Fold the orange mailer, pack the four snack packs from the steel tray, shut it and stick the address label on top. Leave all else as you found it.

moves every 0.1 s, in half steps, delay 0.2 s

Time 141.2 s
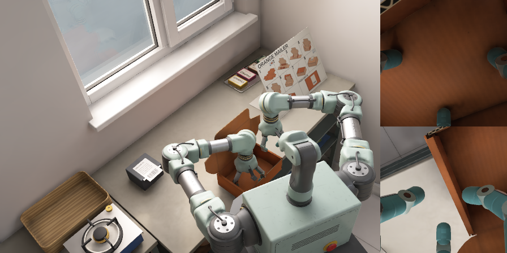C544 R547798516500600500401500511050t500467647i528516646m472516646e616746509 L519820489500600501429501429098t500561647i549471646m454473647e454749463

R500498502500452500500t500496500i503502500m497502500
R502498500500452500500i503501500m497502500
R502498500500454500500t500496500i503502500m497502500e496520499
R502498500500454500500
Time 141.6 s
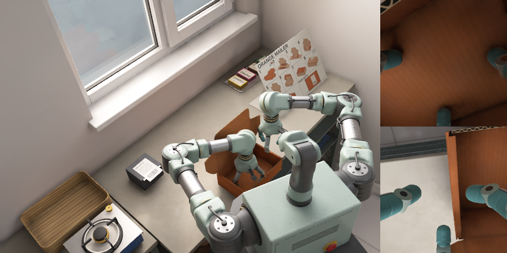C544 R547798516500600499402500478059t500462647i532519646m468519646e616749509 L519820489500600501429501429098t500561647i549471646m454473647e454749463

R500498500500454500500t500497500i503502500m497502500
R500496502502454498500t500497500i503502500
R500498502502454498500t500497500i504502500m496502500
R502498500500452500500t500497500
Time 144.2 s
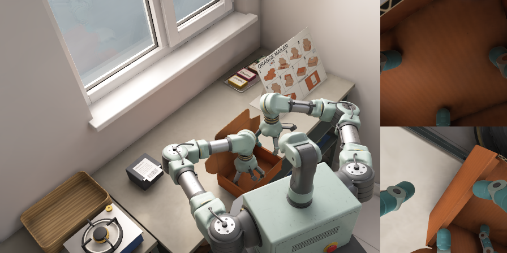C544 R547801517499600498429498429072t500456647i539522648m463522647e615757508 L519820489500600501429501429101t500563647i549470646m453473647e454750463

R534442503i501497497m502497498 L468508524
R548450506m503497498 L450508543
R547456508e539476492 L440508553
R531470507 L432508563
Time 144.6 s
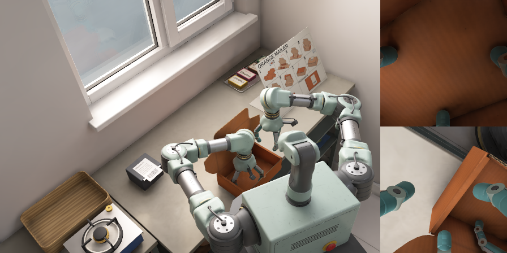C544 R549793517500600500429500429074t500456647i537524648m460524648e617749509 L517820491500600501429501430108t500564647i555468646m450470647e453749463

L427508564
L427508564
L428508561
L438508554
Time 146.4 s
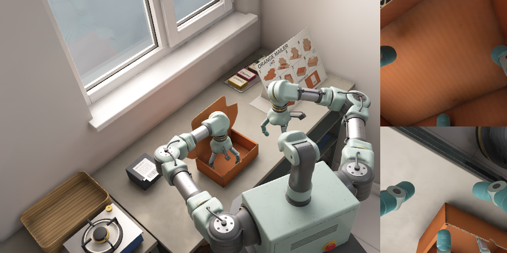C544 R555788519500600500429500430072t500456647i538522647m462522647e622746508 L495815512500600500429500429113t500565647i556468646m444468646e448748460

hold
hold
L505468497
L507434495
R498496498 L509398498
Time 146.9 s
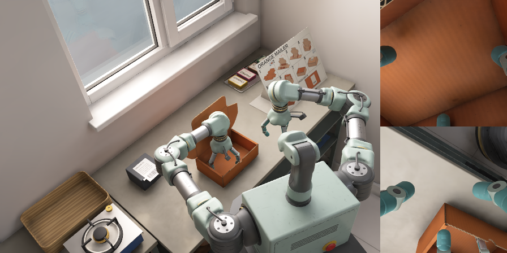C544 R556788519500600500429500430072t500456647i538522647m462522647e623746507 L495815512500600500429500429113t500565647i556468646m444468646e448747460

L504390491500504500500
L497418456500516500500e475456483
L489458418500530500500
L483490388500540500500
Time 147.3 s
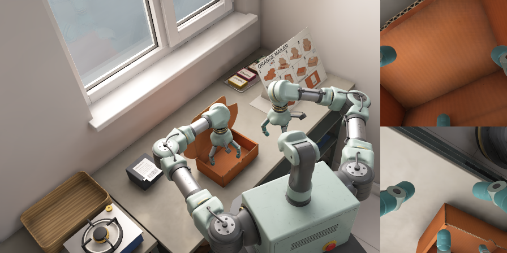C544 R556788519500600500429500430072t500456647i538522647m462522647e623745507 L496801512500600500429500430113t500565647i556468646m444468646e448738460

L482498380498544500500
L485498378498546500500
L485496385498542500500
L491496418500530500500
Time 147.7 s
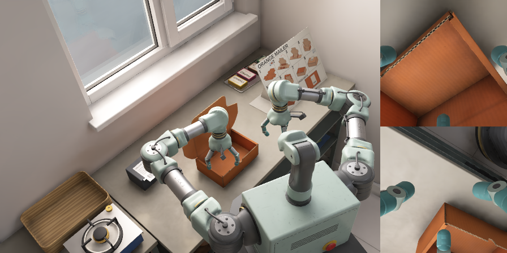C544 R555787519500600500429500430072t500456647i538522647m462522647e623745508 L494796496500600501416500446113t500565647i556468646m444468646e438735453

L495498458
hold
L500500500498500500500
L500498500
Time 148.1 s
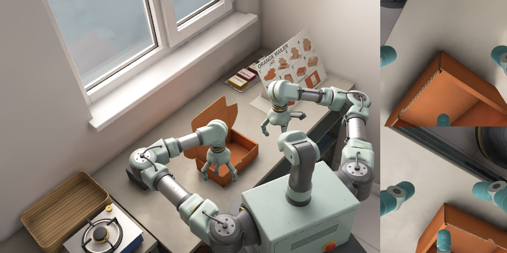C544 R556787518500600500429500430072t500456647i538522647m462522647e623745508 L492796481500600501407500464113t500565647i556468646m444468646e431735447

hold
hold
R501490496e496498501 L500490498e502500502
R500476498e496484501 L500476498e502486502
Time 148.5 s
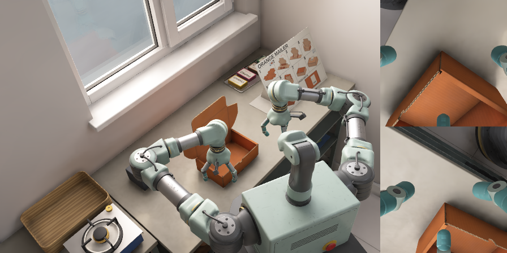C544 R556788519500600500429500430072t500456647i538522647m462522647e623745508 L492796481500600500407500464113t500565647i556468646m444468646e431735447

R500458498e496466501 L500458498e502468502
R498442498e496448501 L500442498e500450500
R499434496e496442501 L501436496e500442500
R499436496e496442501 L499436496e500442500
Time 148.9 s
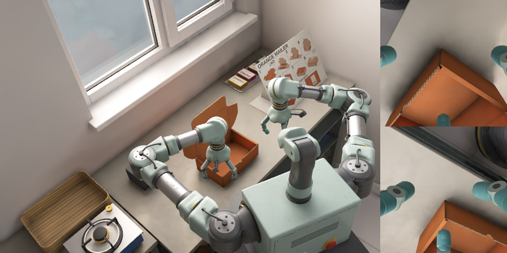C544 R556783519500600500429500430072t500456647i538522647m462522647e623743508 L492791481500600500407500464113t500565647i556468646m444468646e431732447

R500438498e496446501 L498440498e500446500
R500442498e496448501 L498444498e500448500
R500448498e496452501 L500448498e502454502
R500446498e496450501 L500446498e502452502
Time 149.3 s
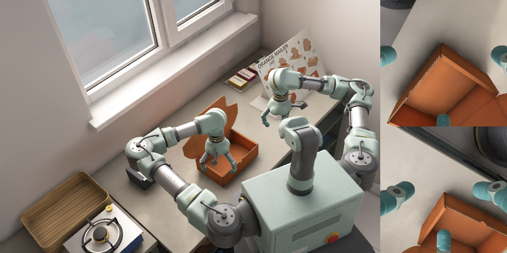C544 R556771519500600500429500430072t500456647i538522647m462522647e622729508 L492779481500600500407500464113t500565647i556468646m444468646e431719447

R500446498e496450501 L500446498e502452502
R500450498e496454501 L500450498e502456502
R498464498e496468501 L500464498e502468502
hold
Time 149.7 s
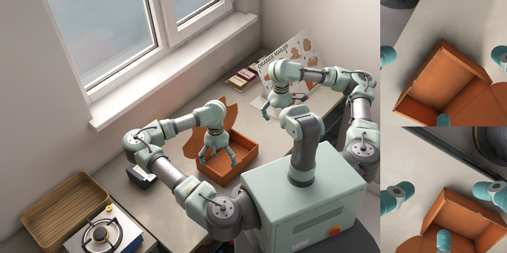C544 R556762519500600500429500430072t500456647i538522647m462522647e623720508 L492770481500600500407500464113t500565647i556468646m444468646e431710447

hold
hold
hold
hold
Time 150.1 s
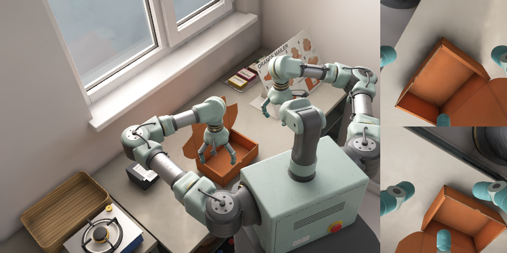C544 R555760519500600500429500430072t500456647i538522647m462522647e622718508 L492769481500600500407500464113t500565647i556468646m444468646e431708447

hold
B500498502
B498495507
B496490514
B494485521
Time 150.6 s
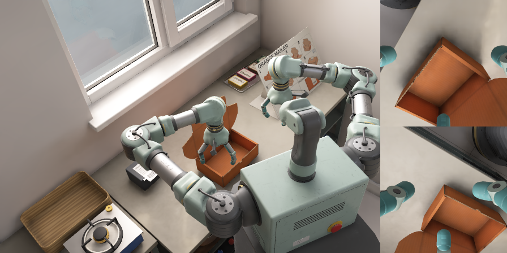C544 R555760519500600500429500429072t500456647i538522647m462522647e622718508 L492768481500600500407500463113t500565647i556468646m444468646e431708447

B492479528
B490474535
B489470542
B488466548
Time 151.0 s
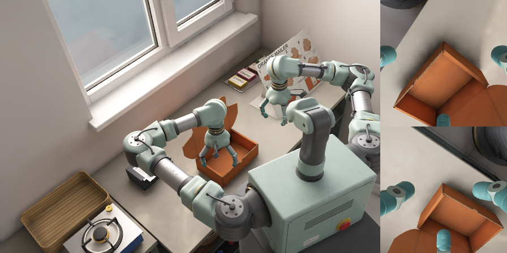C544 R554760519500600500435500424072t500456647i538522647m462522647e622718513 L494768476500600500410500456113t500565647i556468646m444468646e436708437

B487461554
L501498498 B485457559
B484453565
B483449569
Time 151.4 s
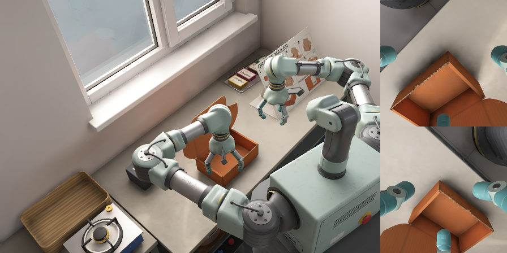C544 R551760519500600500445500416072t500456647i538522647m462522647e620718521 L497768469500600500416500445113t500565647i556468646m444468646e443708425

B483446574
B482443578
B481441582
B480438584
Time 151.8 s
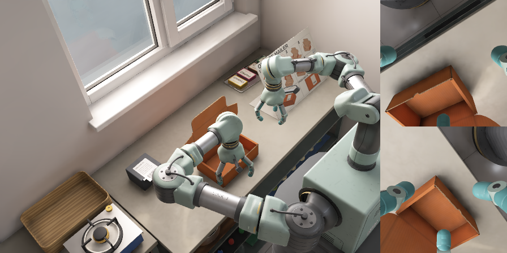C544 R548760519500600500463500407072t500456647i538522647m462522647e615718534 L505768459500600500429500430113t500565647i556468646m444468646e460708406

B480437586
B480435588
B480434590
B479434591
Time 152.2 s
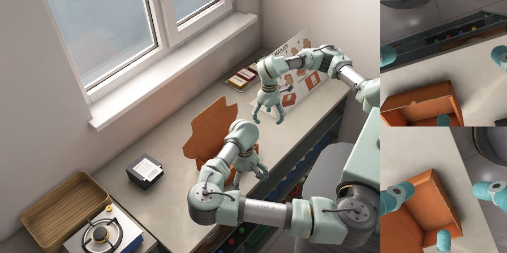C544 R544760517500600500486500401072t500456647i538522647m462522647e606718548 L517768449500600500448500415113t500565647i556468646m444468646e484708387

B479434591
B480434591
B480434590
B480435588
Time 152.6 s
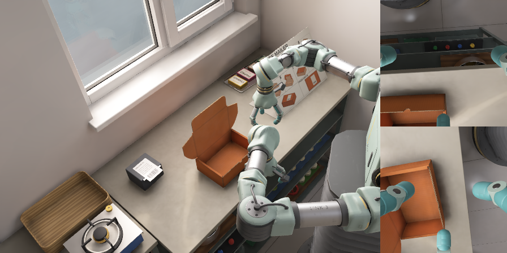C544 R540760515500600500512500401072t500456647i538522647m462522647e592718560 L531768442500600500471500404113t500565647i556468646m444468646e516708374

B480437586
B481439584
B481441581
B482444577
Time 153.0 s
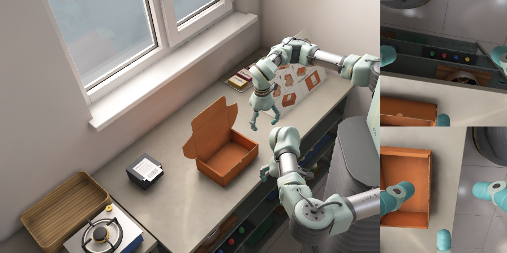C544 R537760512500600500536500407072t500456647i538522647m462522647e576718568 L546768439500600500496500400113t500565647i556468646m444468646e548708369

B483447572
B484451568
B484454563
B485458558
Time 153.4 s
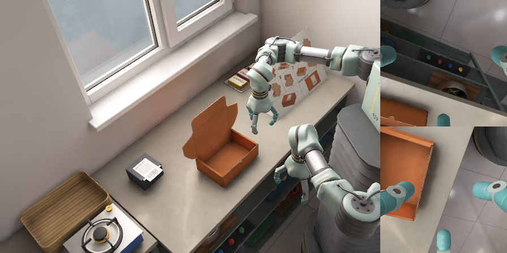C544 R535760509500600500555500416072t500456647i538522647m462522647e561718572 L559768440500600500517500401113t500565647i556468646m444468646e577708372

R504496498 B487462553
B488466547
B490471540
B491476533
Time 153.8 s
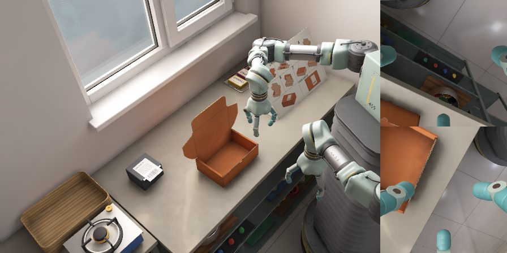C544 R534760507500600500568500426072t500456647i538522647m462522647e549718573 L569768442500600500533500406113t500565647i556468646m444468646e599708378

B493481527
B494486520
B496491513
hold
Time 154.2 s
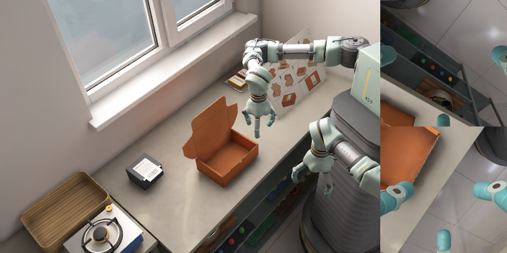C544 R533760505500600500574500433072t500456647i538522647m462522647e541718572 L574768444500600500541500409113t500565647i556468646m444468646e611708383

hold
hold
hold
hold
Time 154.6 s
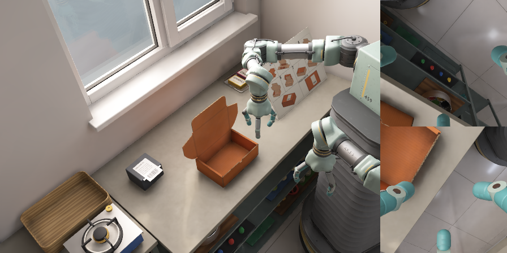C544 R533760505500600500575500434072t500456647i538522647m462522647e540718572 L575768444500600500543500410113t500565647i556468646m444468646e614708385

hold
E499500
E484500
E456501
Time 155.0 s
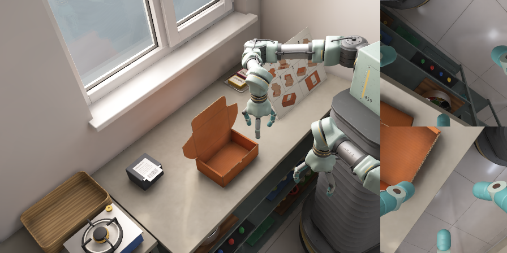C544 R533760505500600500575500434072t500456647i538522647m462522647e540718572 L575768444500600500543500410113t500565647i556468646m444468646e613708385

E421501
E391502
E374502
E374502
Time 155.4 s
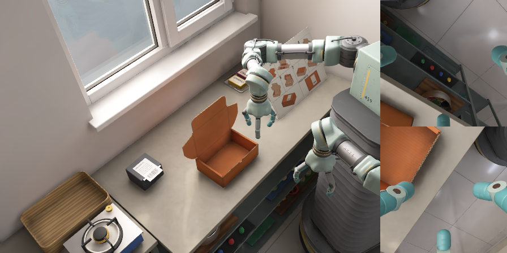C544 R533760505500600500575500434072t500456647i538522647m462522647e540718572 L575768444500600500543500410113t500565647i556468646m444468646e613708385

E392501
E426501
hold
hold
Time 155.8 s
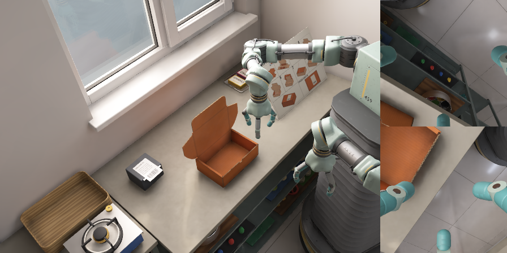C544 R533760505500600500575500434072t500456647i538522647m462522647e540718572 L575768444500600500543500410113t500565647i556468646m444468646e613708385

hold
hold
hold
hold
R508494532498516501500
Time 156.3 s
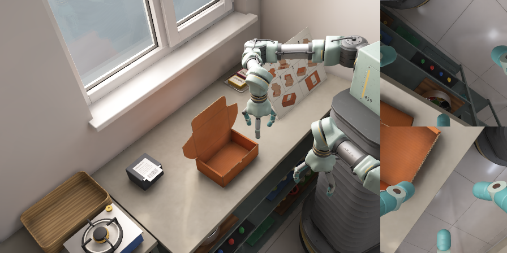C544 R533760505500600500575500434072t500456647i538522647m462522647e540718572 L575768444500600500543500410113t500565647i556468646m444468646e613708385

R512488564496532500500
R516484592496544500500
R517482598496548500500
R517482598497548499500
R516482596496548497500
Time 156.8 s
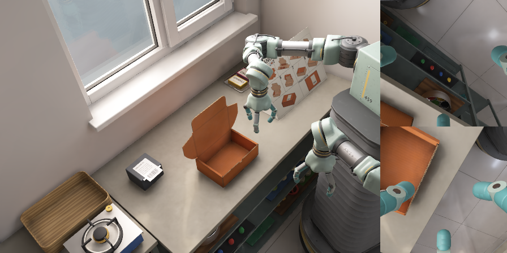C544 R535759513500600498565499424072t500456647i538522647m462522647e543716582 L575768444500600500543500410113t500565647i556468646m444468646e613708385

R515480594496546497500
R514480597497548499500
R514480597497548499500
R515480599497548499500
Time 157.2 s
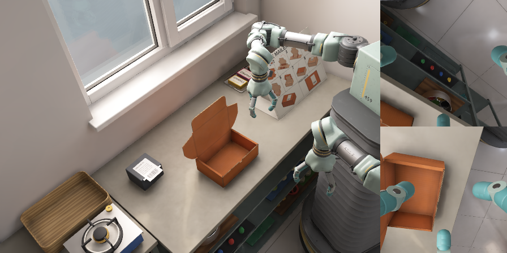C544 R537756530500600496540496408072t500456647i538522647m462522647e551713600 L575768444500600500543500410113t500565647i556468646m444468646e614708385

R514480597497546499500
R514478597497546499500
R514480597499546498500
R514480597499548498500t500499500i501500500m499500500
